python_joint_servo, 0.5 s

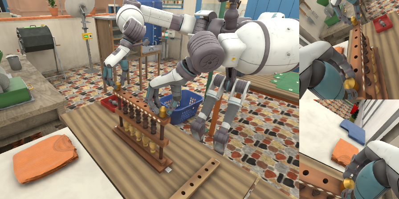R joints 140 50 -114 108 66 -67 77, 788 -227 287, 0 1 -100, 98 -21 0, 22, tips 20 36 153, 34 78 154, 9 77 154. L joints 128 38 -101 83 120 -55 -37, 820 74 287, 1 0 -100, -27 96 0, 21, tips 22 -37 153, 34 -80 154, 8 -78 154. Torso joints 439. Base. Camera 1247 396 623, -65 -59 -49, -67 74 0
right.servo_j([2.451, 0.871, -1.992, 1.883, 1.154, -1.175, 1.337])
right.gripper.move(0.022)
right.move_thumb(0.020, 0.036, 0.153)
right.move_index(0.034, 0.078, 0.154)
right.move_middle(0.009, 0.077, 0.154)
left.servo_j([2.233, 0.655, -1.762, 1.448, 2.100, -0.962, -0.650])
left.gripper.move(0.021)
left.move_thumb(0.022, -0.037, 0.153)
left.move_index(0.034, -0.080, 0.154)
left.move_middle(0.008, -0.078, 0.154)
torso.move(0.439)
base.move(0.000, 0.000, 0.000)

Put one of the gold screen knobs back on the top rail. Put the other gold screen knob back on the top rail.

right.servo_j([2.425, 0.636, -1.983, 1.713, 1.308, -1.725, 2.162])
right.gripper.move(0.007)
right.move_thumb(0.024, 0.064, 0.143)
right.move_index(0.031, 0.063, 0.149)
right.move_middle(0.008, 0.064, 0.148)
left.servo_j([2.129, 0.409, -1.611, 1.011, 2.278, -1.641, -1.607])
left.gripper.move(0.006)
left.move_thumb(0.025, -0.068, 0.141)
left.move_index(0.031, -0.062, 0.148)
left.move_middle(0.008, -0.063, 0.148)
torso.move(0.435)
